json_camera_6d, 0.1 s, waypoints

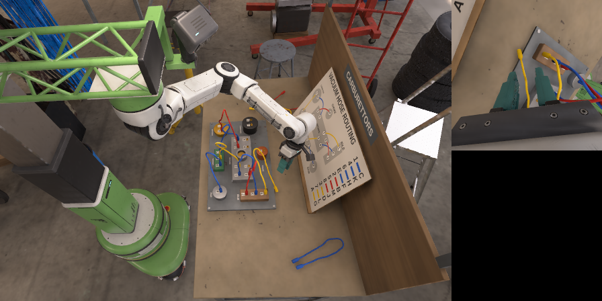R 244 72 1091, -18 75 63, -71 35 -62, 30. Base. Camera 1125, -7 -55 -84
{"arm": {"position": [0.244, 0.072, 1.091], "rotation": [0.685, 0.558, -0.469, -0.706, 0.347, -0.618], "gripper": 0.030}, "base": [0.000, 0.000, 0.000]}

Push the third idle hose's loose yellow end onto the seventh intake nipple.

{"arm": {"position": [0.254, 0.089, 1.130], "rotation": [0.726, 0.463, -0.507, -0.666, 0.293, -0.686], "gripper": 0.030}, "base": [0.000, -0.001, 0.000]}
